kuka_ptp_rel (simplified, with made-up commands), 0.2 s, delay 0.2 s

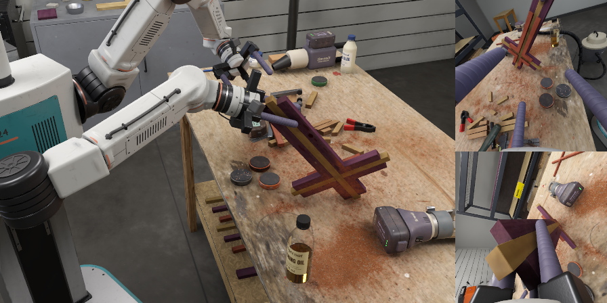R joints 100 -12 97 82 24 60 66, 572 435 318, 60 72 -34, 66 -69 -29, 28. L joints 151 20 -89 123 131 -132 75, 322 599 242, 90 -27 -34, -30 -95 -5, 116. Torso joints 667. Camera 1119 -342 860, -58 59 -56, 72 69 -1

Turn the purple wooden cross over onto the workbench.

R: PTP_REL {A1 -2.93, A2 0.54, A3 -0.20, A4 3.88, A5 -7.95, A6 6.40, A7 8.59}
R: GRIP(0.2)
